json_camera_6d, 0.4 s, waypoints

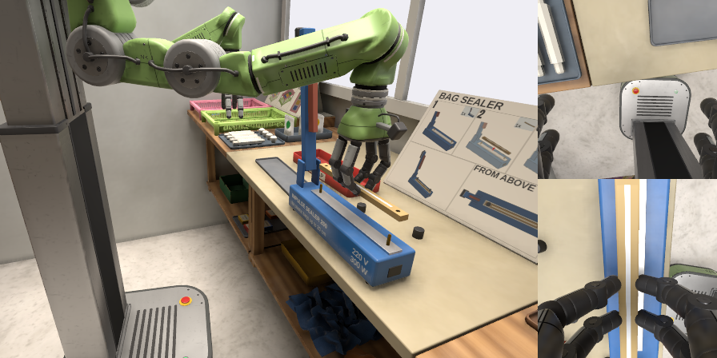R 169 8 628, -2 92 39, -92 14 -37, 11, tips 19 -12 146, 18 15 146, -18 14 146, -18 -13 146. L -121 -227 1070, -3 92 39, 22 39 -90, 126, tips 18 74 147, 18 -74 147, -18 -74 147, -18 74 147. Base. Camera 381, 3 -92 -39
{"right": {"position": [0.169, 0.008, 0.628], "rotation": [0.399, 0.368, -0.840, -0.917, 0.138, -0.375], "gripper": 0.011, "thumb": [0.019, -0.012, 0.146], "index": [0.018, 0.015, 0.146], "middle": [-0.018, 0.014, 0.146], "ring": [-0.018, -0.013, 0.146]}, "left": {"position": [-0.121, -0.227, 1.070], "rotation": [0.974, -0.064, 0.217, 0.224, 0.385, -0.895], "gripper": 0.126, "thumb": [0.018, 0.074, 0.147], "index": [0.018, -0.074, 0.147], "middle": [-0.018, -0.074, 0.147], "ring": [-0.018, 0.074, 0.147]}, "base": [0.000, 0.000, 0.000]}

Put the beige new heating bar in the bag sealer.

{"right": {"position": [0.163, 0.032, 0.633], "rotation": [0.398, 0.366, -0.841, -0.917, 0.136, -0.375], "gripper": 0.000, "thumb": [0.019, 0.020, 0.126], "index": [0.018, -0.032, 0.113], "middle": [-0.018, -0.032, 0.113], "ring": [-0.018, 0.031, 0.114]}, "left": {"position": [-0.121, -0.227, 1.071], "rotation": [0.974, -0.064, 0.217, 0.224, 0.385, -0.895], "gripper": 0.126, "thumb": [0.018, 0.074, 0.147], "index": [0.018, -0.074, 0.147], "middle": [-0.018, -0.074, 0.147], "ring": [-0.018, 0.074, 0.147]}, "base": [0.000, 0.000, 0.000]}
